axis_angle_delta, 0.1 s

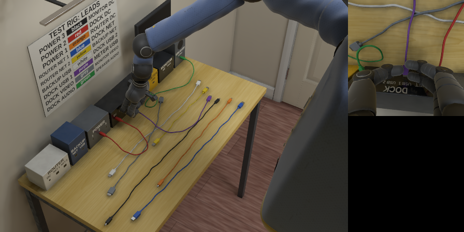R 893 -293 44, 25 -6 -97, 3 100 -6, 5, tips 0 -16 160, 15 7 161, -15 14 161. Base. Camera -12 810 1370, 39 -61 -69, -84 -55 0

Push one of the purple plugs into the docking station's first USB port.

position: 0.8 0.0 -0.2; rotation: 0.41 -0.76 0.50 0.3; gripper: 0.0; thumb: 0.0 0.6 -0.3; index: 0.0 -0.4 -0.2; middle: 0.0 -0.4 -0.2
base: 0.0 0.0 0.0
